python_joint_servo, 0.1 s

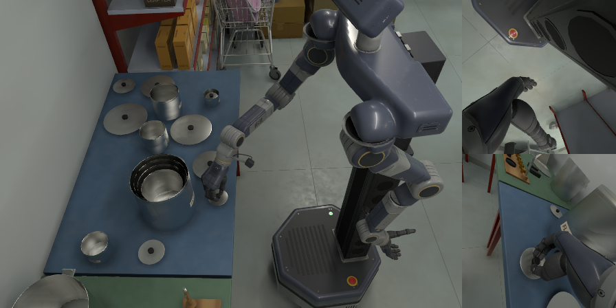R joints 30 29 -75 84 27 -53 1, 480 11 845, 3 2 -100, 73 68 4, 16, tips 15 31 125, 24 62 125, 6 60 126, -10 40 66, -21 39 59. L joints 0 -42 0 59 0 -59 0, -210 194 645, -98 -1 -19, -19 0 98, 96, tips 15 21 118, 21 -115 119, 4 -115 120, -13 -116 117, -28 -113 96. Torso joints 666. Base. Camera 437 828 2051, -2 -64 -77, -99 11 -7
right.servo_j([0.519, 0.500, -1.301, 1.465, 0.466, -0.923, 0.025])
right.gripper.move(0.016)
right.move_thumb(0.015, 0.031, 0.125)
right.move_index(0.024, 0.062, 0.125)
right.move_middle(0.006, 0.060, 0.126)
right.move_ring(-0.010, 0.040, 0.066)
right.move_little(-0.021, 0.039, 0.059)
left.servo_j([0.006, -0.738, 0.001, 1.038, 0.000, -1.032, 0.000])
left.gripper.move(0.096)
left.move_thumb(0.015, 0.021, 0.118)
left.move_index(0.021, -0.115, 0.119)
left.move_middle(0.004, -0.115, 0.120)
left.move_ring(-0.013, -0.116, 0.117)
left.move_little(-0.028, -0.113, 0.096)
torso.move(0.666)
base.move(0.000, 0.000, 0.000)

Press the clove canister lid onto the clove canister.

right.servo_j([0.519, 0.498, -1.303, 1.462, 0.464, -0.919, 0.024])
right.gripper.move(0.013)
right.move_thumb(0.015, 0.031, 0.124)
right.move_index(0.024, 0.058, 0.125)
right.move_middle(0.006, 0.062, 0.125)
right.move_little(-0.021, 0.039, 0.060)
left.move_middle(0.004, -0.116, 0.121)
left.move_ring(-0.013, -0.115, 0.116)
